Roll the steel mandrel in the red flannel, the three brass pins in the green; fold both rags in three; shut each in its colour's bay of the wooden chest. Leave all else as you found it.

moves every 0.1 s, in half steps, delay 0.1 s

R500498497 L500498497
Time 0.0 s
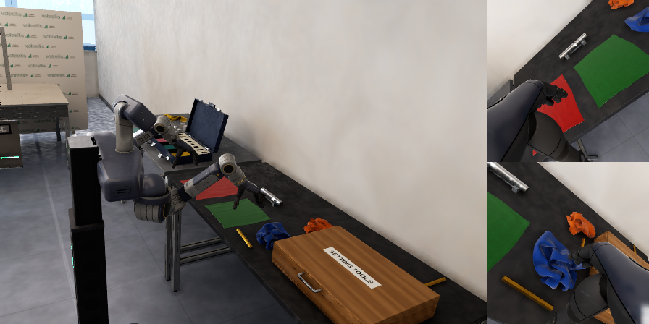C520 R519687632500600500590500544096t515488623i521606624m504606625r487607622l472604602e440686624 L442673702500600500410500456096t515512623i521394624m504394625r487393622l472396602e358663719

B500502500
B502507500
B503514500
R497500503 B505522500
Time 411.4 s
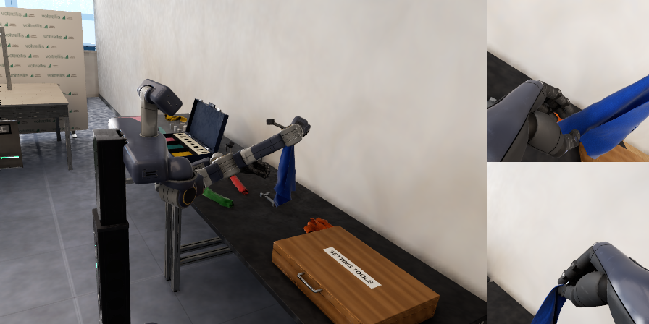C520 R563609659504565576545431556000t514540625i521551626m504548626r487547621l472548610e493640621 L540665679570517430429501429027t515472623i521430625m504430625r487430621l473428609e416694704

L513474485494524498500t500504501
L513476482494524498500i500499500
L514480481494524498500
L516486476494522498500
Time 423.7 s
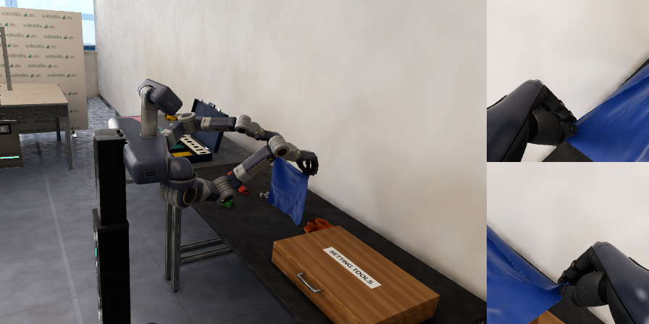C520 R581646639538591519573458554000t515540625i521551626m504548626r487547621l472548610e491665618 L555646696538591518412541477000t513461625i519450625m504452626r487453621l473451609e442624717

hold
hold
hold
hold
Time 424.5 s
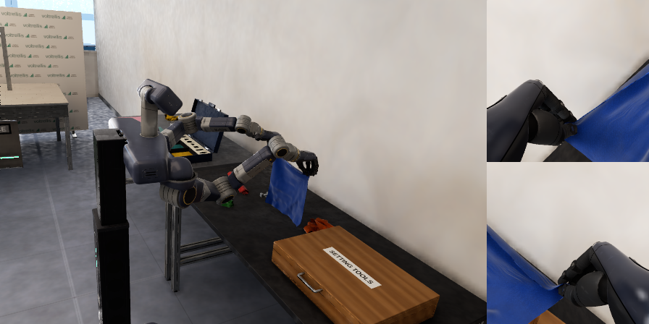C520 R581646639538591519573458554000t515540625i521551626m504548626r487547621l472548610e491665618 L554647696538591518412541477000t513461625i519450625m504452626r487453621l473451609e442624717

hold
hold
hold
hold
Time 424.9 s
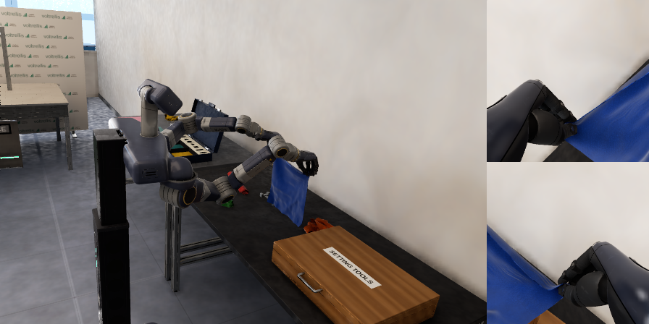C520 R581646639538591519573458554000t515540625i521551626m504548626r487547621l472548610e491665618 L554647696538591518412541477000t513461625i519450625m504452626r487453621l473451609e442624717

hold
hold
hold
R510508504 L510506504
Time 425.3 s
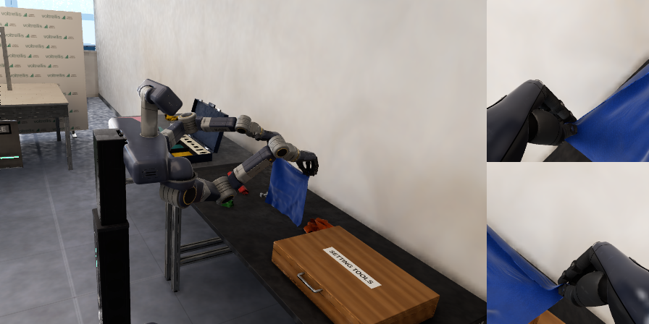C520 R581646639538591519573458554000t515540625i521551626m504548626r487547621l472548610e491665618 L554647696538591518412541477000t513461625i519450625m504452626r487453621l473451609e442624717

R525516508 L522514511
R535528509497502500500 L532526515
R536536511 L535534518
R527538508 L525538514501502499500e514524496
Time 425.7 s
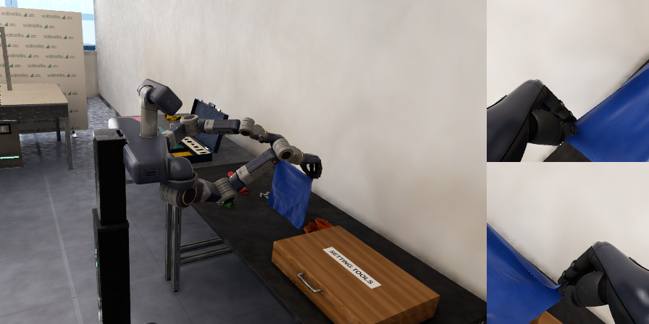C520 R588652642538591517574459554000t515540625i521551626m504548626r487547621l472548610e493666616 L561652699538591518412541477000t513461625i519450625m504452626r487453621l473451609e446628716

R514538502 L510540506e506518500
R498542496e486528495 L496542499501500499500
R485544490501500496500e476536497 L484544494503500497500
R475542486 L475542489
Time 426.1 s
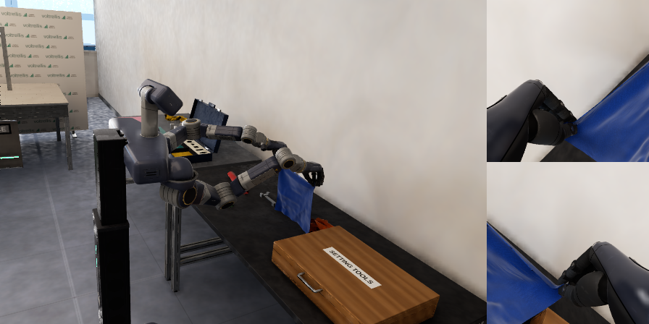C520 R589662642539590518573458554000t515540625i521551626m504548626r487547621l472548610e490672615 L562662700539590519412543478000t513461625i519450625m504452626r487453621l473451609e446632717

R469540483 L468540485501500499500
R466534481501500499500 L464534484501500499500
R462528480503500497500 L461528481500500497500
R456526477 L458524478500500497500
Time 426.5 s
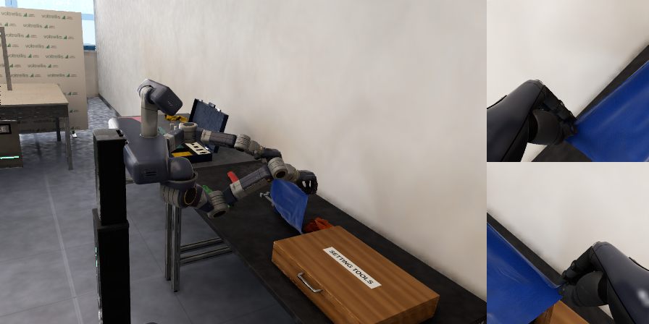C520 R582670639541589519572456553000t515540625i521551626m504548626r487547621l472548610e482682613 L554670697541589519413544478000t513461625i519450625m504452626r487453621l473451609e441638720

R453524474500500497500 L453524477501500499500e478516513
R455524476e480520490 L453524477e478514510
R455524476501500499500e464534484 L453526477501500499500e479520508
R456528477 L456528480503500497500e476522508
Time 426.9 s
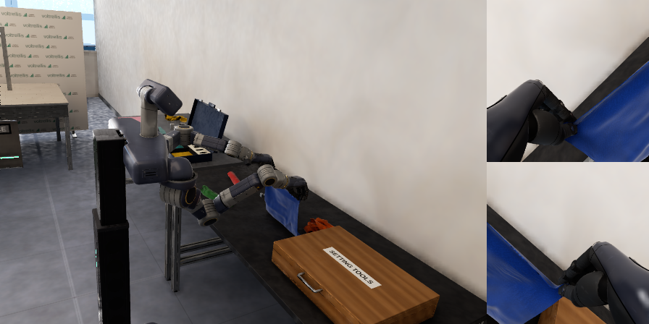C520 R572675634542588520571454553000t515540625i521551626m504548626r487547621l472548610e474691610 L544675692542588520414546479000t513461625i519450625m504452626r487453621l473451609e435642722

R459530480 L459528480
R460532478500500500500 L461530481
R462532480 L462532480500500500500
R462534480500500500500 L462534480501500499500
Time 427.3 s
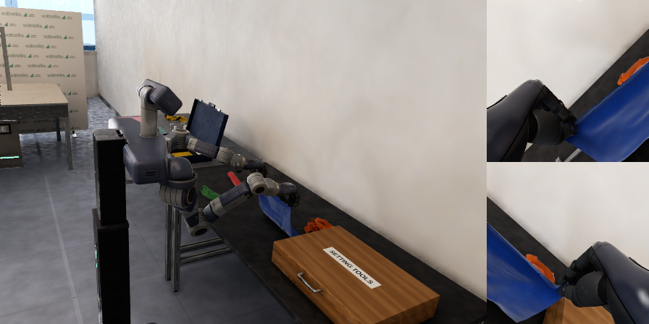C520 R563682630543588520571453553000t515540625i521551626m504548626r487547621l472548610e466699603 L536682688543588520414547479000t513461625i519450625m504452626r487453621l473451609e431649724

R462536480501500499500 L461534481e484524499
R463536481 L462534482
R465534479 L463534481501500499500
R465536479500500500500 L463536481
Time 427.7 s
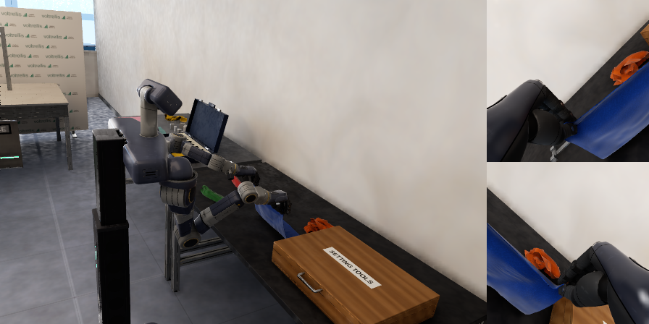C520 R555690626544587521570452552000t515540625i521551626m504548626r487547621l472548610e457707592 L528690684545587521415548479000t513461625i519450625m504452626r487453621l473451609e426655724

R463536481500500497500 L463534481
R462536480 L462534482501500499500
R462536480 L462534482e480526495
R462536480 L463534481e481522497
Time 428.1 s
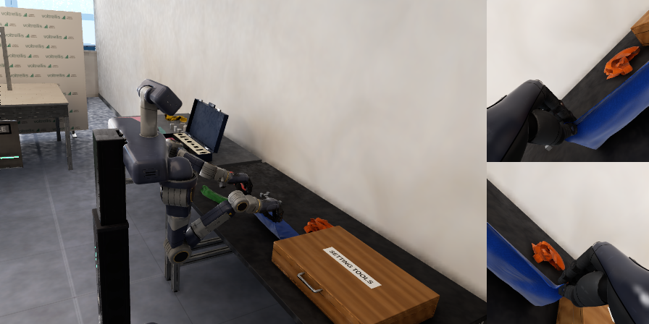C520 R547698622545587521570451552000t515540625i521551626m504548626r487547621l472548610e450714573 L520698680546586521416550479000t513461625i519450625m504452626r487453621l473451609e421663723

R463534481501500499500 L463534481501500499500e478526494
R465534479 L462534482
R465534479501500499500 L462534482501500499500
R463536481e521482374 L464536484
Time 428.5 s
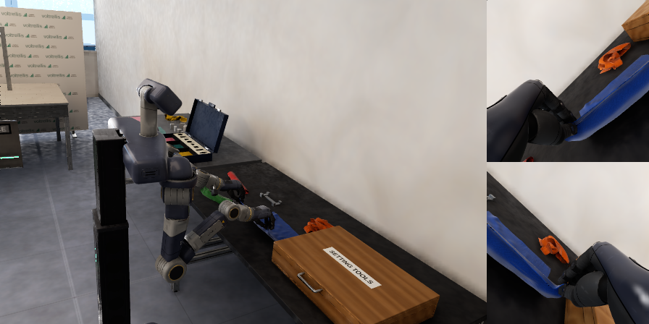C520 R539705618547586522569450552000t515540625i521551626m504548626r487547621l472548610e451714545 L512706677547586522416551480000t513461625i519450625m504452626r487453621l473451609e415669721

R463536481500500497500e516474391 L462534482501500499500
R463536481e503470412 L462534482
R462536480e493470430 L462534482501500499500
R462536480e488472441 L462534482
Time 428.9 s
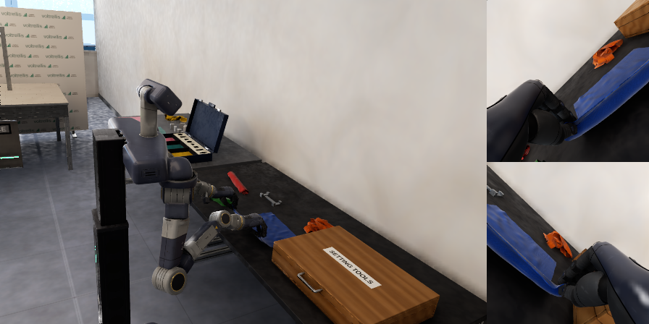C520 R531713615548585522568448552000t515540625i521551626m504548626r487547621l472548610e452708525 L504713673548585523417552480000t513461625i519450625m504452626r487453621l473451609e410674719

R462536480500502500500e483474450 L462534482
R461534481 L462532482
R462534480500500500500 L462530482
R469528483 L469524486
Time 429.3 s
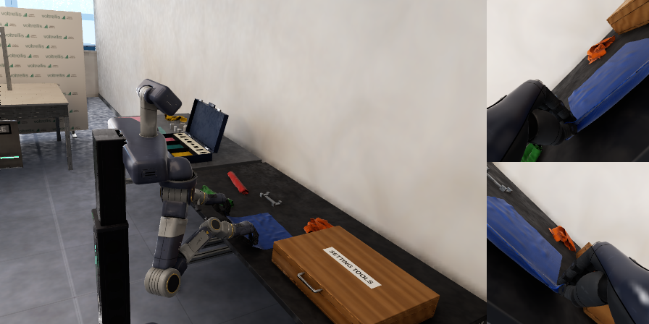C520 R523720611548585522568448551000t515540625i521551626m504548626r487547621l472548610e448702515 L496721669548585523417552480000t513461625i519450625m504452626r487453621l473451609e406678717

R478520489 L477518490
R490510494 L487510497
hold
R500500497
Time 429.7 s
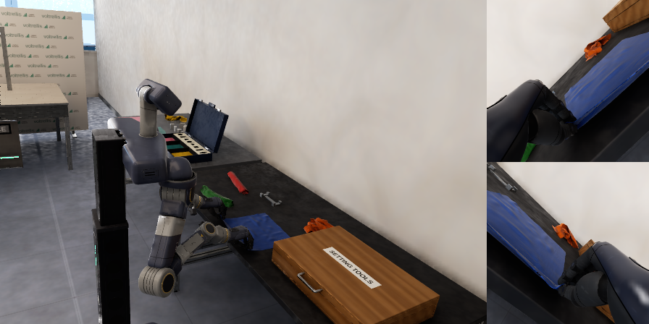C520 R520723609548585522568448551000t515540625i521551626m504548626r487547621l472548610e445700513 L493723668548585523417552480000t513461625i519450625m504452626r487453621l473451609e405679717

L499498499
hold
hold
R506492500496502504500 L503492503498500506500
R510486504494502510500 L510486506495500512500
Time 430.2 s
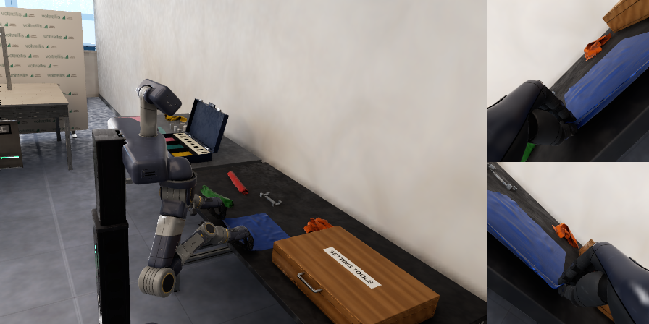C520 R521722609547586521569450552000t515540625i521551626m504548626r487547621l472548610e446701513 L493723668546586522416551480000t513461625i519450625m504452626r487453621l473451609e405678717

R516480509493500517500 L516480509493500517500
R522476509491500522500 L519474512489500522500e525472514
R522476511489500525500 L522474511489500525500
R522480511487500523500 L522478511489500525500
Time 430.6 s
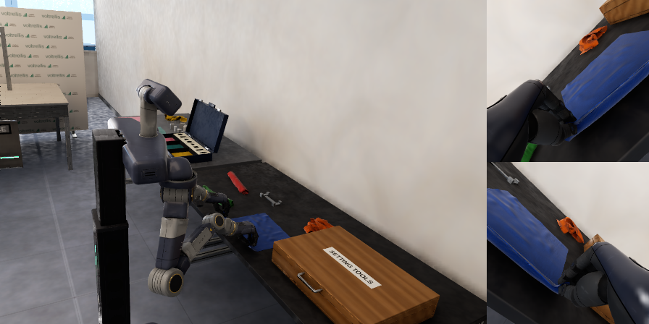C520 R525718611533593515576464554000t515540625i521551626m504548626r487547621l472548610e452708525 L497719670532593515409535476000t513461625i519450625m504452626r487453621l473451609e410673720

R522484511487500523500 L520482510490500523500
R522486511489500522500 L520484510490500523500
R520490510489500522500 L522488511489500522500
R522492509489500522500 L523488513489500522500
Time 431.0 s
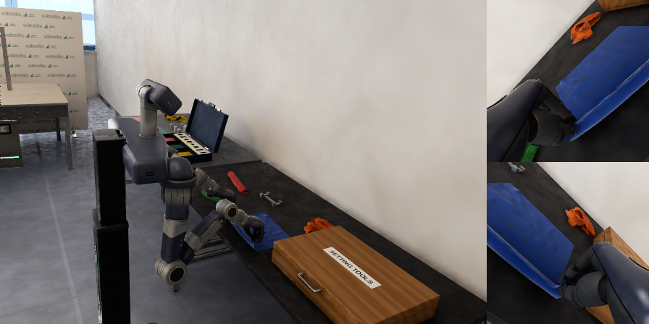C520 R529716614515599507581483557000t515541625i521551626m504548626r487547621l472548610e449715560 L501716672515599507405517474000t513461625i519450625m504452626r487453621l473451609e417667722

R523492510489498522500 L525490511490500523500
R525492511487498523500 L528490511490500523500e537462506
R528494511489500525500e544452616 L528492511489500525500e537462504
R528496511490500523500 L528494511489502525500e534470501
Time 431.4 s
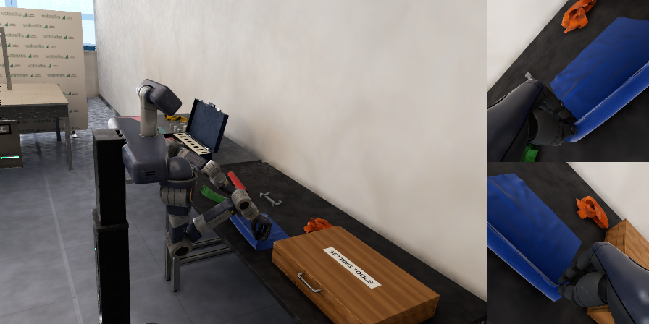C520 R534715617497600499582504558000t514541625i521552626m504548626r487547621l472548610e454707591 L507715675497600499404497473000t513461625i519450625m504452626r487453621l473451609e425659723

R528498511487500523500 L528498511487502523500e537478495
R528502511487500523500 L528502511487500523500
R528506511489500522500 L528504511489500525500
R528508511489500522500 L528506511489500525500
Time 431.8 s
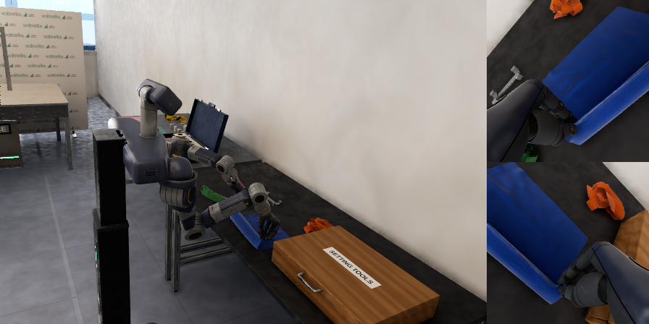C520 R539716619478597490579524557000t514541625i521552626m504548626r487547621l472548610e466698604 L512716677478597490406476475000t513461625i519450625m504452626r487453621l473451609e434655721

R526510510489500525500 L528508511489500525500
R526512510489502525500 L528510511489500525500
R526514510489500522500 L525514511489500522500
R526518510489500522500 L523518510489500522500
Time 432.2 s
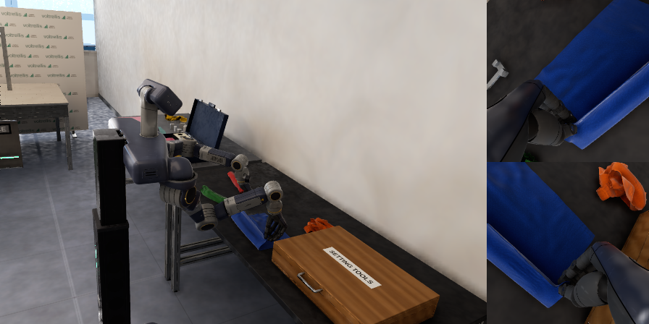C520 R545718622460590481573543553000t514541625i521552626m504548626r487547621l472548610e478690608 L518718680460590481413457478000t513461625i519450625m504452626r487453621l473451609e443656717

R523522510490500523500 L523522510489500525500
R523528510490500523500 L523528510489500525500e555504463
R520528507490500520500 L519528509491500519500
R514522505492500515500 L515522508495500514500
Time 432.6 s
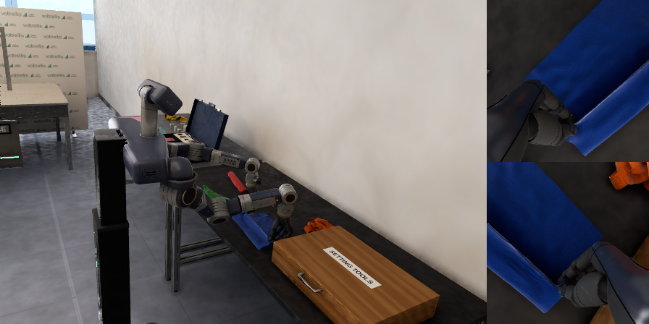C520 R550724624445579474563560549000t514541625i521552626m504548626r487547621l472548610e489683608 L522724682445580474422440482000t513461625i519450625m504452626r487453621l473451609e453657710

R506512502496500507500 L506512502496500510500
L500502500
R497498497500500500500
hold
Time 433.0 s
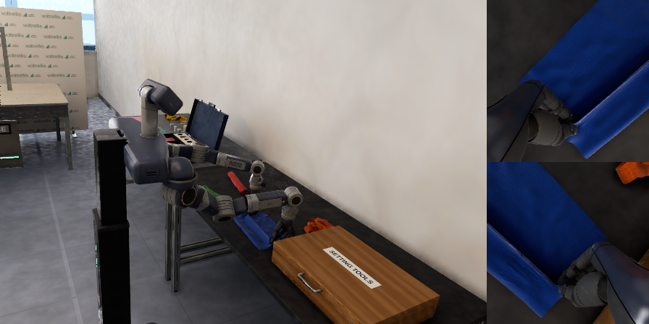C520 R551725625442577472561563548000t514541625i521552626m504548626r487547621l472548610e492681608 L523725682442576472425436484000t513461625i519450625m504452626r487453621l473451609e456658707

hold
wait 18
L499498499
R501498499t502516493i499490496m500497497r500503501l500504500 L500496500t503482493i501507497m500503497r500497501l499497501
R503496500t501501498i500504500m500508499r500507500l499510501 L501496501t502497497i502495500m500492498r500493500l498489501
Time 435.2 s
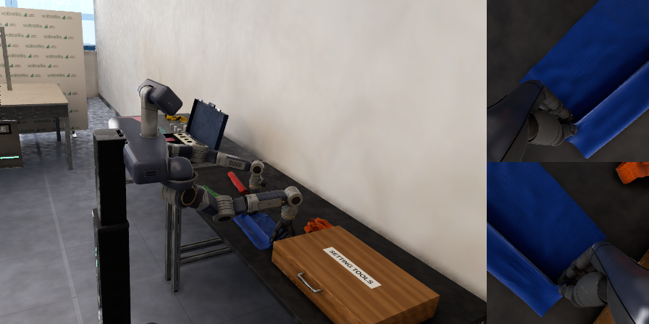C520 R551725625442577472561563548000t514541625i521552626m504548626r487547621l472548610e492681608 L523725683442577472424437483000t513461625i519450625m504452626r487453621l473451609e456658707

Rt501489500i500512500m500512500r499517501l499518501 L501496501t502509499i501490500m500488500r500483501l500486500
R500496500t500485500i499514499m501516499r500515501l500517500 L503496500t501512500i501484500m500484500r500487500l500485500
R501496501t500485501i499513499m500513500r501509500 L501496499t501514500i500485499m500487500r501492499l501491499
Rt500493500i500506499m500507499r501506499l501505499 Lt500507500i500491500m500493499r501494499l500493500
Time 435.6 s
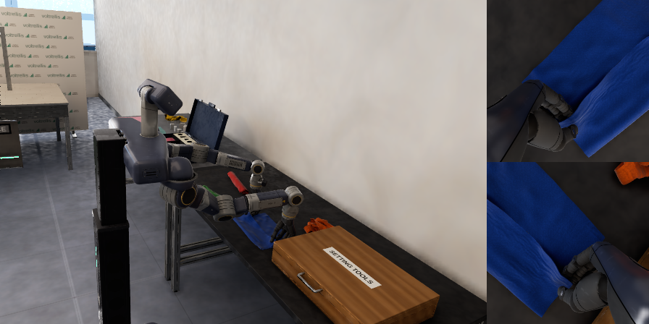C520 R551725625442577472561563548017t515531624i521563625m504562625r487563622l471566610e493680608 L524725683442577472424437483016t515469624i521438625m504438626r487438622l472436610e457658707

Rm500502500 Lt500502500i500498500m500498500r500495500
Ri500499500
hold
hold
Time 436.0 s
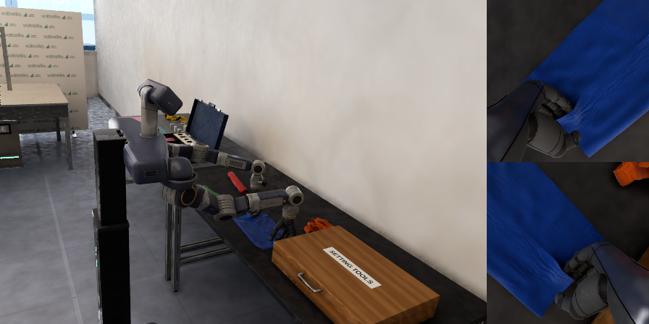C520 R552725625442577472561563548024t515527624i521566625m504566625r488567621l472569609e493680608 L524725683442577472424437483024t515473624i521434625m504434626r487433622l472431610e457658707

hold
hold
R497498500
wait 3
R506500502501500499500 L509498502501500499500
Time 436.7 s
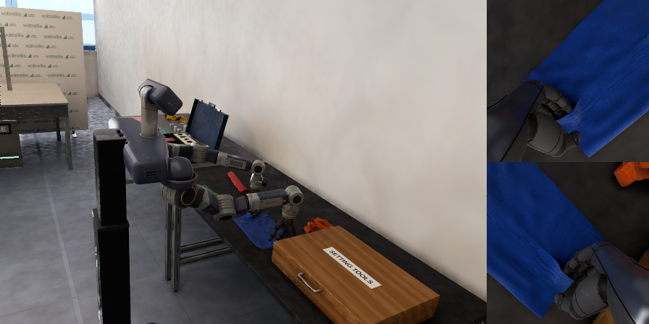C520 R552724625442577472561563548024t515527624i521566625m504566625r488567621l472569609e493680608 L524725683442577472424437483024t515473624i521434625m504434626r487433622l472431610e457658707

R517500507502500494500 L517498507502500494500
R528500511504500493500 L528498511504500493500
R531498514506500490500 L532498512505500488500
R531492514507502483500 L529494512509498484500
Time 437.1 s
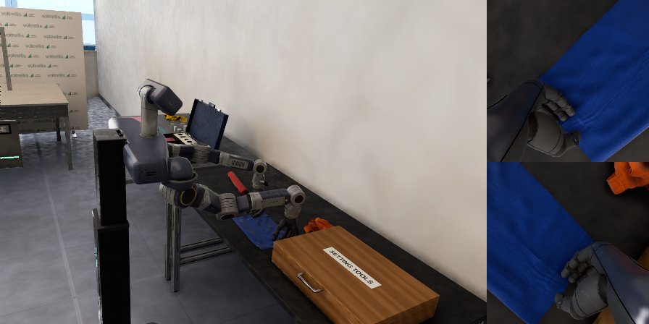C520 R557725628446580475564559550024t515527624i521566625m504566625r488567621l472569609e496677607 L530725686446580474421441482024t515473624i521434625m504434626r487433622l472431610e459657705

R523488513508504475500 L523488513514496478500
R515484513510506471500 L518482513515494474500e480486522
R512480513511506470500e467516513 L515480513515494474500
R513482512511506472500 L513482512515494474500
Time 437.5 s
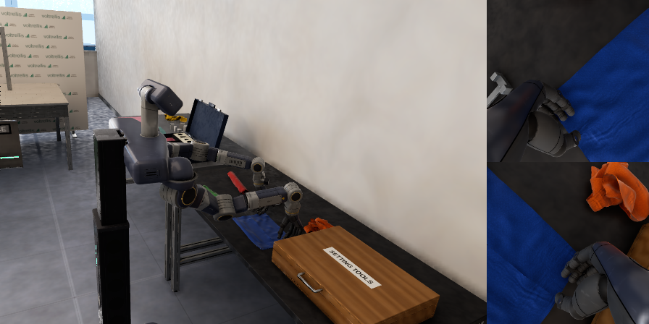C520 R562723631460590481575543550024t515527624i521566625m504566625r488567621l472569609e492680608 L535722689460590481414456474024t515473624i521434625m504434626r487433622l472431610e457655708

R515488510511506472500 L515488510515494474500
R513496509511508472500 L513494509514492472500
R510500509512508471500 L513500509514492472500
R509502508512506471500 L510504509514494472500
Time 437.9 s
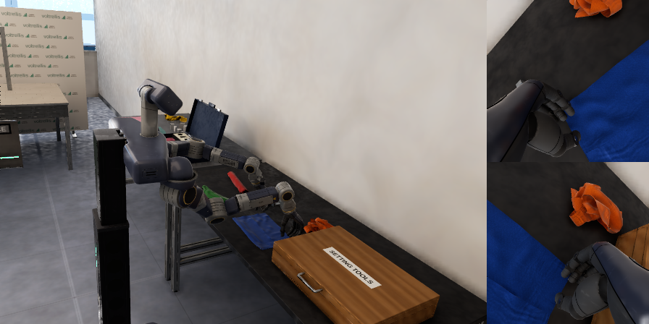C520 R567721635483598492585519549024t515527624i521566625m504566625r488567621l472569609e482687609 L540721692483598492408481465024t515473624i521434625m504434625r487433622l472431610e450654713

R509504508511506472500 L509504508514494475500e488504508
R506506505509506478500 L509504505510494480500
R503506503508504485500 L506504502508496485500
R501504501504502493500 L503504500504498493500
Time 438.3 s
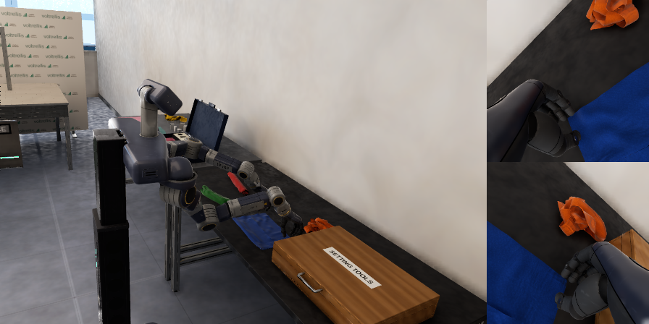C520 R569722637499600500589501546024t515527624i521566625m504566625r488567621l472569609e475693606 L543722695499600499408499460024t515473624i521434625m504434625r487433622l472431610e447656715

hold
R500498497
hold
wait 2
R497508497 L497508497501500499500
